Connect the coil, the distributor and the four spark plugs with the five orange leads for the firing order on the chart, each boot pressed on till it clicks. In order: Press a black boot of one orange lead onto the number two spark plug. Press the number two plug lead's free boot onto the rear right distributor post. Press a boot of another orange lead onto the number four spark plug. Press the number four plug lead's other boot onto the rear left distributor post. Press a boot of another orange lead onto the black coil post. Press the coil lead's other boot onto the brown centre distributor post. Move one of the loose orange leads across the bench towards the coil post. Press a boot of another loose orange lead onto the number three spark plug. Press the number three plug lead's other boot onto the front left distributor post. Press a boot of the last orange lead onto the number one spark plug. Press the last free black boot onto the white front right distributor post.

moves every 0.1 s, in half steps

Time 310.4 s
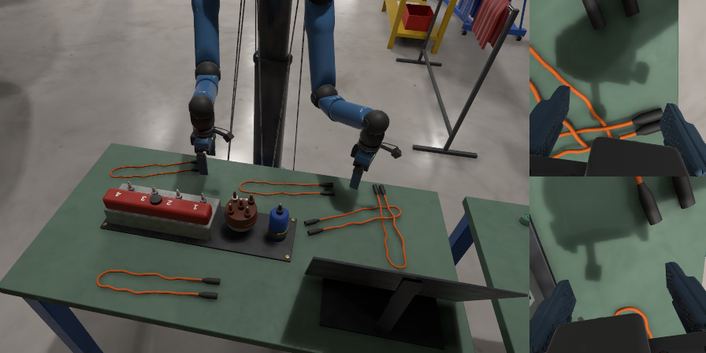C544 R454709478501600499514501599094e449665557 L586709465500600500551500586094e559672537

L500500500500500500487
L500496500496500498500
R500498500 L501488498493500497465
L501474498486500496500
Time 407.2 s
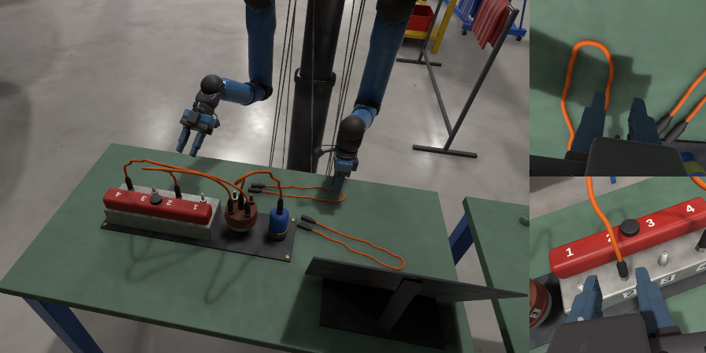C544 R442678455468557425408499538037e499680560 L565713456494599487486486402026e601680533

hold
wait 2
R500500500 B500503500
B500514500
B500528500
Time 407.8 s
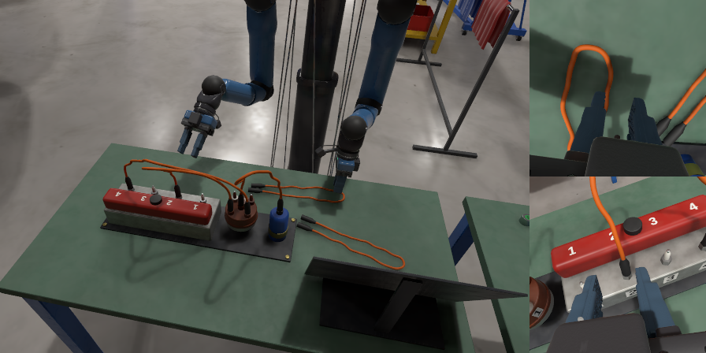C544 R444679455469558424408500538037e501680560 L568713456494599487486486402026e603680533

B500538500
B500544501
B500544501
B500537500
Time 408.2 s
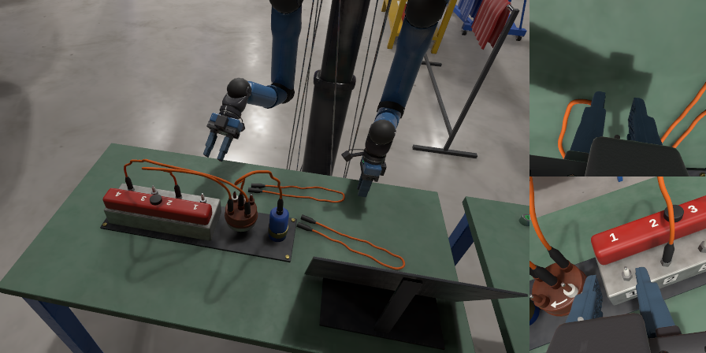C544 R466678450468557425408499538037e519680556 L589714452493599487486486402026e621680530

B500525500
R485504504499500497500 B500511500
hold
R488504501
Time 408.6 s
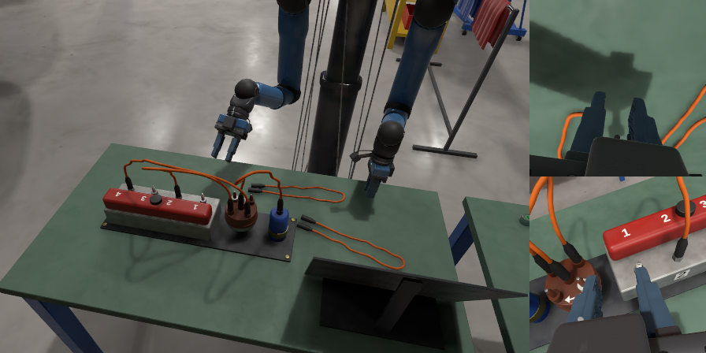C544 R469678450469557424408500538037e526680555 L592713451494599487486486402026e628680528

hold
hold
hold
hold
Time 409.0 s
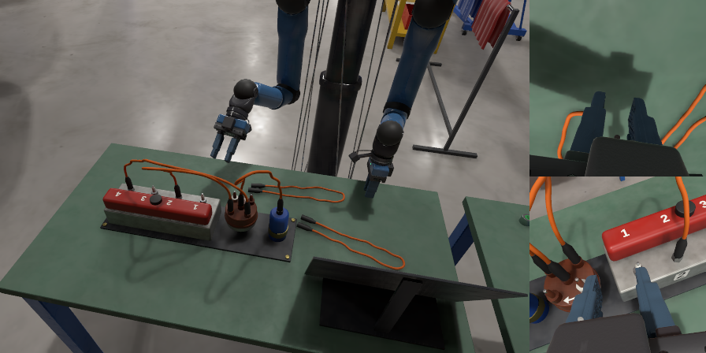C544 R469678450469557424408500538037e526680555 L593713451493599487486486402026e628680528

hold
hold
hold
R509504504504496502500 L494498504503502503503
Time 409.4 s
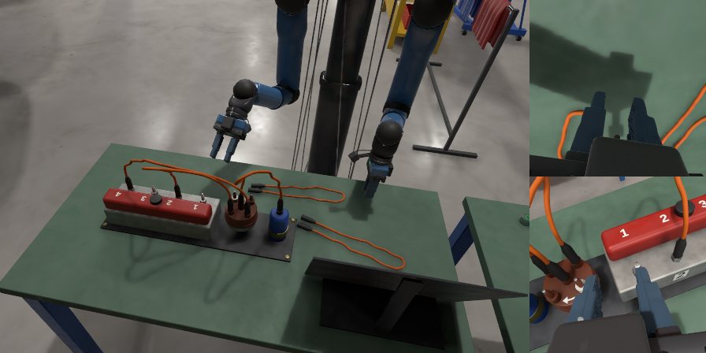C544 R469678450469558424407500538037e526680555 L592713452493599487486486402026e628680528

R525506509510492502500 L489498506506506507507
R541512516518486504500 L480498511507512514500
R554520522528480506500 L467496516511518520510
R568528524535474509500 L455492522515522526500
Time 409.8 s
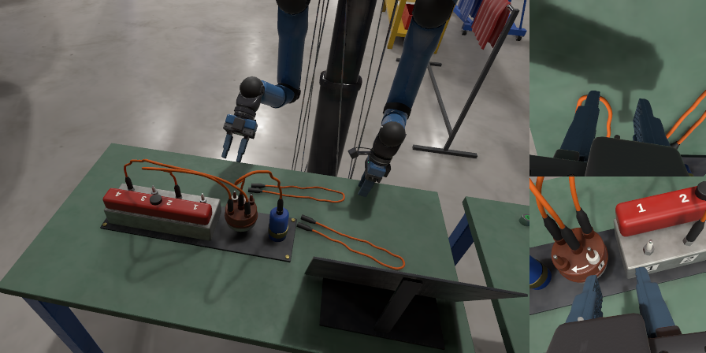C544 R479682454475569432404490525037e526680556 L586712454480598495477491403037e627680527

R578532522542468510500 L445492526518526534500
R586536514545462511500 L441492529519528537500
R588536504547460512500 L442490527518528539500
R587536492544458513500 L442488527517526540500
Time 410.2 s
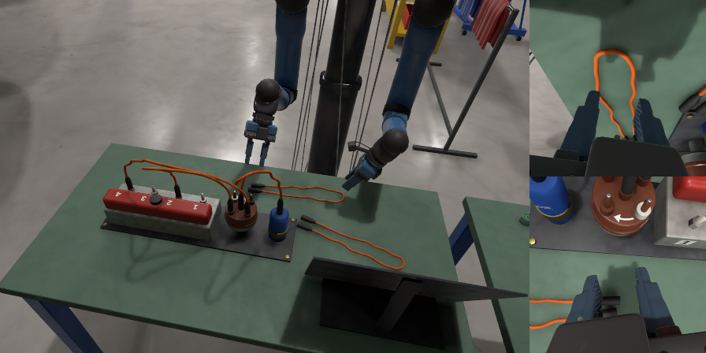C544 R498690457484586452403477491037e523680553 L573710460455588515459494409037e626680525

R587534482541456516500 L445488526515524540500
R587534473538454519500 L455490524513520534500
R586534464535452520500 L463490519510516526500
R582534453530450522500 L475492513507510518500
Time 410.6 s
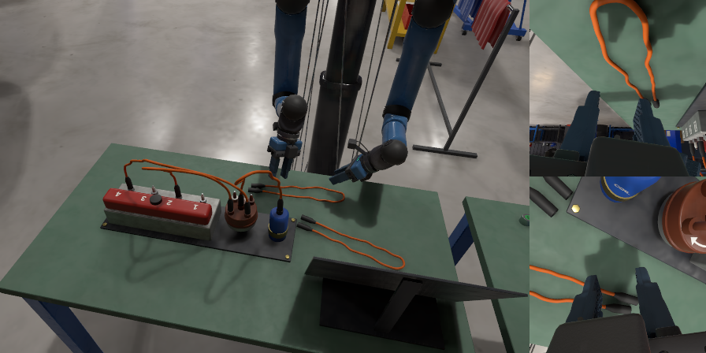C544 R517698450483594472418471451037e523679539 L563708465439573529448491415037e626679522

R578532443527450523500 L485496509505506513500
R573530434528452521500 L494498504
R567528427530456522500
R555530430532464521500
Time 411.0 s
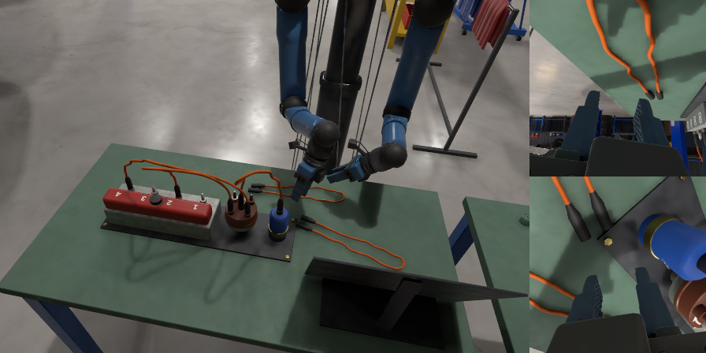C544 R533705435473595486446473420037e529675520 L562708466436570532447490416037e626679522

R544532436534472517500
R531534450536482514500
R520536470533490510500
R510536487528498506500
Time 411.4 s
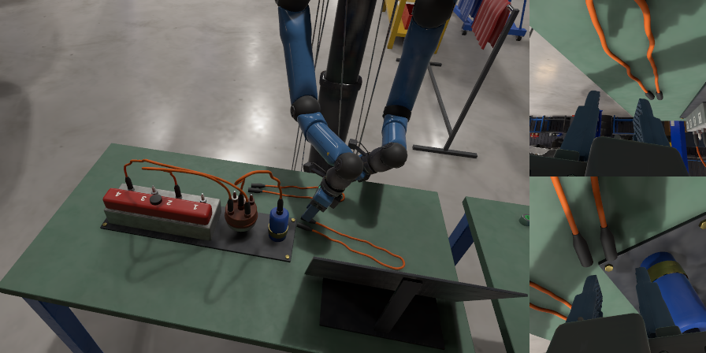C544 R539713426464593508458491409037e537663500 L562708465436570532447490416037e626679522

R503530499523504503500
R499520502514506502500
R499514502508504501500
hold
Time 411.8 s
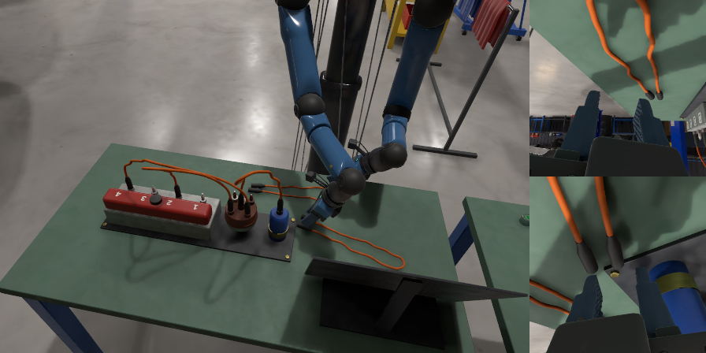C544 R539717426462591519456500410037e539657492 L562708466436570532447490416037e626679522

R499500502
hold
hold
R500500500
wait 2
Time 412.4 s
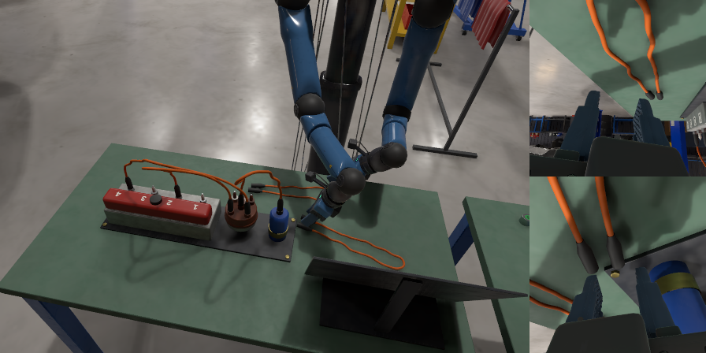C544 R539717426462591519456500410037e539657492 L562708466436570532447490416037e626679522

L503500499
hold
L500500500
hold
hold
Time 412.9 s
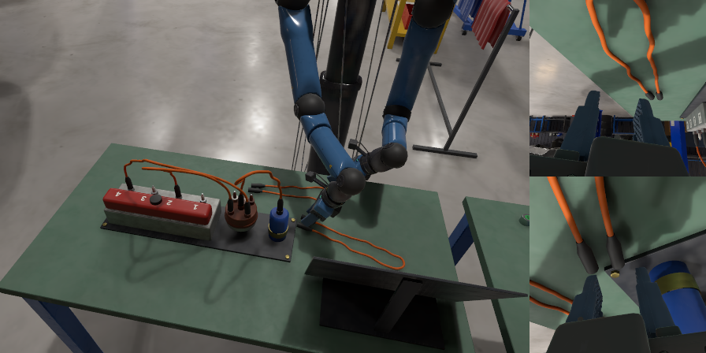C544 R539717426462591519456500410037e539657492 L562708465436570532447490416037e626679522

R497510501500500500497
R495522502500500500493
R494534504
R492542503500500500492
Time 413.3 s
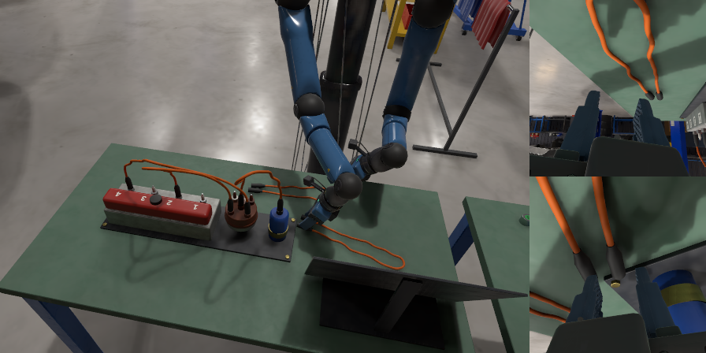C544 R538723427462591519456500410033e539657492 L562708465436570532447490416037e626679522

R492540503
R497532503
R499522502
R500512500
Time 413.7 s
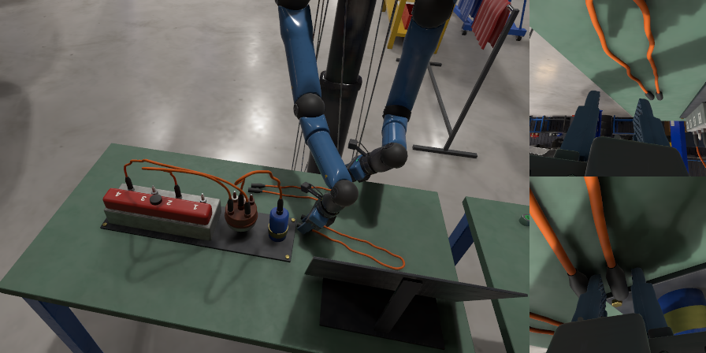C544 R537730427462591519455500410029e539656491 L562708465436570532447490416037e626679522

hold
R500502500
hold
R500502500500500500471
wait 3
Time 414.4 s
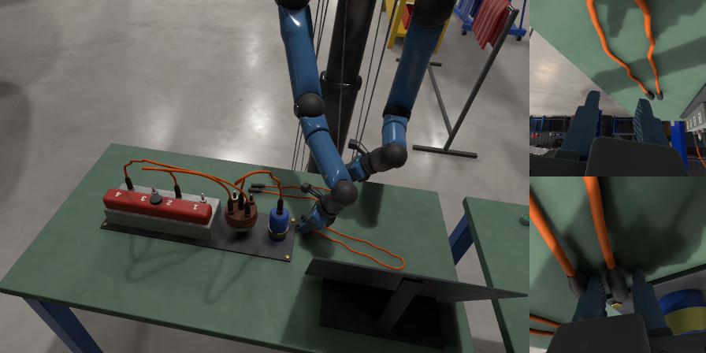C544 R537730427462591519456500410023e539656490 L562708466436570532447490416037e626679522

R500502500
hold
R500498500
R500488500
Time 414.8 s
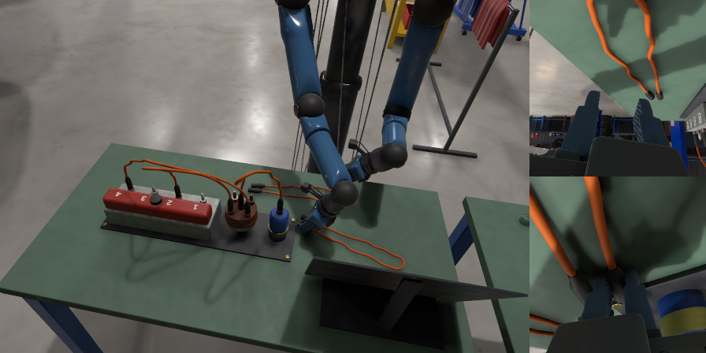C544 R537730427462591519456500410017e539656490 L563708466436570532447490416037e626679522

R500470496
R502452490496500498500
R507436479492498499500 L497500497500502500500
R510424467487496499500 L490500487
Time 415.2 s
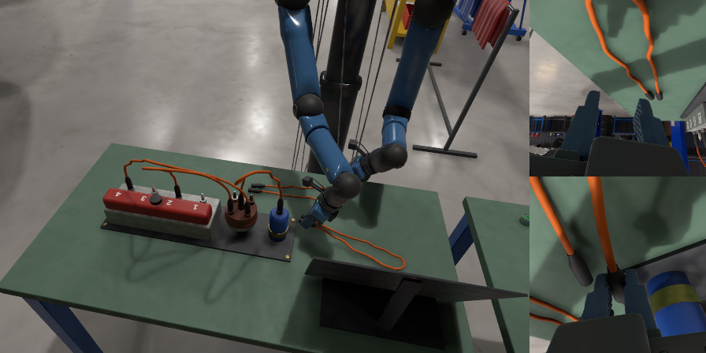C544 R538720424463592515456497410017e538657492 L562708465437570532446490416037e625679521

R513416456484494497500 L479502469503504499500
R515416446482492496500 L465506450503506497500
R518416440480492496500 L454508431506508496500
R518414440479492497500 L446508419507508494500
